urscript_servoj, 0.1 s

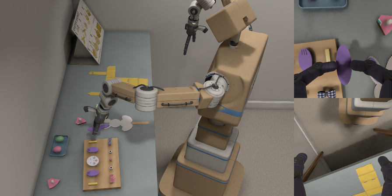R joints 142 29 -105 126 -71 41 99, 288 -192 266, 0 0 -100, 0 100 0, 126, tips 0 -74 146, 0 74 147. L joints 104 46 -120 73 -61 -2 -124, 529 468 76, 31 15 -94, 46 -89 1, 21, tips 0 20 130, 0 -17 130. Torso joints 469. Base. Camera -147 1374 1327, 29 -67 -68, -90 -43 4
servoj([2.4823, 0.4994, -1.8308, 2.1994, -1.2415, 0.7225, 1.7212]) # right
rq_move(0) # right
set_thumb([0.000, -0.074, 0.146]) # right
set_index([0.000, 0.074, 0.147]) # right
servoj([1.8219, 0.7970, -2.0906, 1.2765, -1.0627, -0.0367, -2.1647]) # left
rq_move(213) # left
set_thumb([0.000, 0.020, 0.130]) # left
set_index([0.000, -0.017, 0.130]) # left
set_torso([0.469])
set_base([0.000, 0.000, 0.0000])

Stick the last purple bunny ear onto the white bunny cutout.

servoj([2.4794, 0.4985, -1.8314, 2.2005, -1.2398, 0.7194, 1.7235]) # right
servoj([1.8117, 0.7090, -2.0551, 1.2953, -1.0868, -0.0502, -2.1315]) # left
rq_move(243) # left
set_thumb([0.000, 0.015, 0.128]) # left
set_index([0.000, -0.008, 0.126]) # left
set_base([0.000, 0.000, 0.0003])
